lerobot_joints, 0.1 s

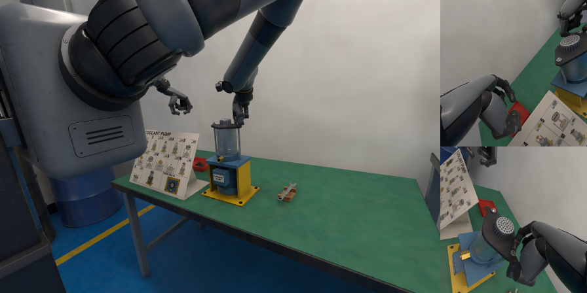R joints 111 61 -117 116 74 -28 50, 581 -49 308, 0 -1 -100, 77 63 -1, 3, tips 17 32 107, 25 58 109, 6 43 73, -13 40 65. L joints 27 77 -20 127 64 -70 37, 551 253 351, 1 0 -100, -97 26 0, 6, tips 18 -31 108, 25 -62 109, 6 -43 74, -13 -40 67. Torso joints 680. Base. Camera -94 -499 456, 74 61 -27, 62 -78 -8
{"right_j1.pos": 111.5, "right_j2.pos": 61.5, "right_j3.pos": -116.9, "right_j4.pos": 116.5, "right_j5.pos": 73.8, "right_j6.pos": -27.8, "right_j7.pos": 49.8, "right_grip.pos": 3, "right_thumb_x.pos": 16.9, "right_thumb_y.pos": 31.6, "right_thumb_z.pos": 107.3, "right_index_x.pos": 24.9, "right_index_y.pos": 58.2, "right_index_z.pos": 109.3, "right_middle_x.pos": 5.6, "right_middle_y.pos": 43.4, "right_middle_z.pos": 72.8, "right_ring_x.pos": -13.1, "right_ring_y.pos": 39.7, "right_ring_z.pos": 64.6, "left_j1.pos": 27.2, "left_j2.pos": 77.3, "left_j3.pos": -20.1, "left_j4.pos": 127.4, "left_j5.pos": 64.2, "left_j6.pos": -70.3, "left_j7.pos": 36.7, "left_grip.pos": 6, "left_thumb_x.pos": 17.6, "left_thumb_y.pos": -30.7, "left_thumb_z.pos": 107.9, "left_index_x.pos": 25.3, "left_index_y.pos": -62.2, "left_index_z.pos": 108.6, "left_middle_x.pos": 5.6, "left_middle_y.pos": -43.4, "left_middle_z.pos": 74.3, "left_ring_x.pos": -13.1, "left_ring_y.pos": -40.2, "left_ring_z.pos": 66.6, "t1.pos": 680.2, "forward.pos": 0.0, "left.pos": 0.0, "turn_left.pos": 0.0}

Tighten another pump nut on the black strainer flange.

{"right_j1.pos": 109.6, "right_j2.pos": 61.5, "right_j3.pos": -112.5, "right_j4.pos": 112.2, "right_j5.pos": 97.2, "right_j6.pos": -26.1, "right_j7.pos": 16.1, "right_grip.pos": 0, "right_thumb_x.pos": 17.9, "right_thumb_y.pos": 35.6, "right_thumb_z.pos": 106.3, "right_index_x.pos": 24.9, "right_index_y.pos": 57.2, "right_index_z.pos": 107.3, "right_middle_x.pos": 5.6, "right_middle_y.pos": 43.4, "right_middle_z.pos": 73.8, "right_ring_x.pos": -13.1, "right_ring_y.pos": 40.7, "right_ring_z.pos": 65.6, "left_j1.pos": 27.5, "left_j2.pos": 77.2, "left_j3.pos": -20.3, "left_j4.pos": 127.5, "left_j5.pos": 64.0, "left_j6.pos": -70.5, "left_j7.pos": 36.9, "left_grip.pos": 6, "left_thumb_x.pos": 17.6, "left_thumb_y.pos": -30.2, "left_thumb_z.pos": 108.0, "left_index_x.pos": 25.3, "left_index_y.pos": -62.3, "left_index_z.pos": 108.6, "left_middle_x.pos": 5.6, "left_middle_y.pos": -43.4, "left_middle_z.pos": 74.5, "left_ring_x.pos": -13.2, "left_ring_y.pos": -40.2, "left_ring_z.pos": 66.7, "t1.pos": 680.7, "forward.pos": 0.0, "left.pos": 0.0, "turn_left.pos": 0.0}
